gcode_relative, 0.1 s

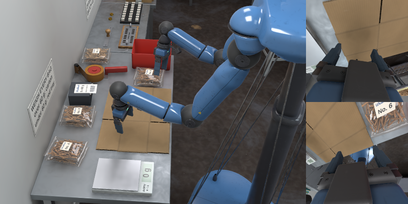R 542 -171 959, 0 24 -97, 1 -97 -24, 94. L 539 236 928, 0 -21 -98, 1 -98 21, 94. Base. Camera -76 1345 2112, 30 -70 -64, -91 -41 2

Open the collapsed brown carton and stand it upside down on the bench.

T1 G91 G1 X-0.1 Y0.3 Z0.1
T2 G91 G1 X-0.1 Y0.3 Z0.0
M100 (base) 4.9 -14.3 1.9
